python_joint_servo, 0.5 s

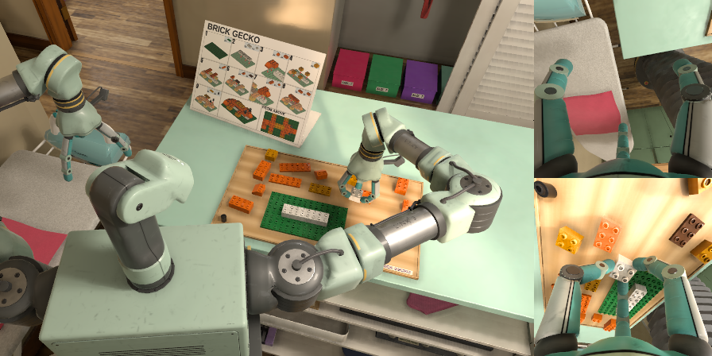R joints 101 75 -109 102 -115 97 22, 420 -451 71, -3 5 -100, -91 42 5, 30, tips 0 -22 145, 21 12 146, -21 11 146. L joints 108 45 -89 109 -116 122 -67, 451 218 235, 0 0 -100, 0 -100 0, 142, tips 0 82 147, 71 -41 147, -71 -41 147. Torso joints 373. Base. Camera -279 -141 970, 65 -6 -76, -7 -100 2
right.servo_j([1.758, 1.303, -1.896, 1.787, -2.014, 1.700, 0.383])
right.gripper.move(0.030)
right.move_thumb(0.000, -0.022, 0.145)
right.move_index(0.021, 0.012, 0.146)
right.move_middle(-0.021, 0.011, 0.146)
left.servo_j([1.886, 0.789, -1.558, 1.903, -2.018, 2.130, -1.168])
left.gripper.move(0.142)
left.move_thumb(0.000, 0.082, 0.147)
left.move_index(0.071, -0.041, 0.147)
left.move_middle(-0.071, -0.041, 0.147)
torso.move(0.373)
base.move(0.000, 0.000, 0.000)

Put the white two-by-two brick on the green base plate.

right.servo_j([1.703, 1.358, -1.840, 2.022, -2.009, 1.692, 1.788])
right.gripper.move(0.016)
right.move_thumb(0.000, -0.011, 0.142)
right.move_index(0.002, 0.005, 0.138)
right.move_middle(-0.003, 0.003, 0.137)
left.servo_j([1.888, 0.788, -1.559, 1.902, -2.018, 2.132, -1.169])
torso.move(0.372)
